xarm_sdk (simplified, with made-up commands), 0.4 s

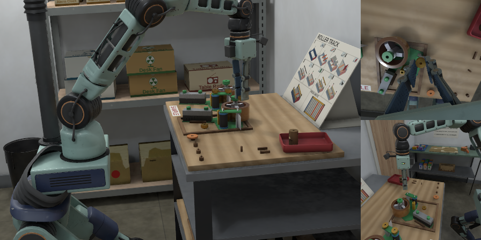R 549 128 143, 2 0 -100, 39 -92 1, 23. Base. Camera 160 -1558 614, 10 95 -31, 99 -12 -5
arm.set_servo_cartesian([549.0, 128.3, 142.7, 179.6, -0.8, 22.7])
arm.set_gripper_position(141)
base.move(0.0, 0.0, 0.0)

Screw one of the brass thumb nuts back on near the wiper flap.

arm.set_servo_cartesian([526.2, 125.5, 134.6, 180.0, -0.5, 26.1])
arm.set_gripper_position(87)
